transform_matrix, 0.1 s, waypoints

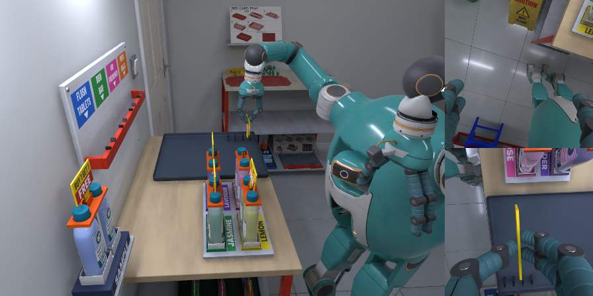R 302 -376 238, 6 -2 -100, 97 -24 6, 0, tips 0 -8 145, 12 8 146, -12 7 146. L 270 255 315, 0 0 -100, 0 -100 0, 126, tips 0 75 145, 12 -74 147, -12 -74 147. Base. Camera 714 594 676, -27 -84 -47, -95 30 0
right matrix: 0.239 0.969 0.059 0.302 0.971 -0.238 -0.020 -0.376 -0.005 0.062 -0.998 0.238; gripper: 0.000; thumb: 0.000 -0.008 0.145; index: 0.012 0.008 0.146; middle: -0.012 0.007 0.146
left matrix: 1.000 0.003 -0.002 0.270 0.003 -1.000 0.000 0.255 -0.002 0.000 -1.000 0.315; gripper: 0.126; thumb: 0.000 0.075 0.145; index: 0.012 -0.074 0.147; middle: -0.012 -0.074 0.147
base: 0.000 0.000 0.000

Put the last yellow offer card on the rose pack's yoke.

right matrix: 0.243 0.969 0.047 0.318 0.970 -0.242 -0.014 -0.345 -0.002 0.049 -0.999 0.251; thumb: 0.000 0.000 0.141; index: 0.012 0.000 0.144; middle: -0.012 0.000 0.144
left matrix: 1.000 0.002 0.001 0.270 0.002 -1.000 0.000 0.255 0.001 0.000 -1.000 0.316
